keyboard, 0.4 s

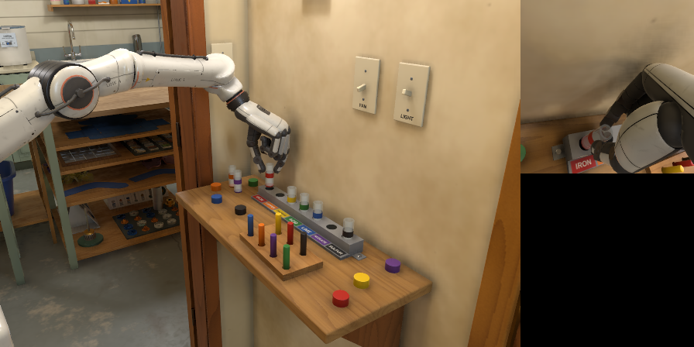R 22 428 1130, 0 100 -1, 99 0 -14, 8, tips 22 45 176, 22 86 178, 10 63 92, -14 60 82, -31 58 75. Camera 528, 0 37 93, 100 1 0

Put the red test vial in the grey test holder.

> f10 s1 x8
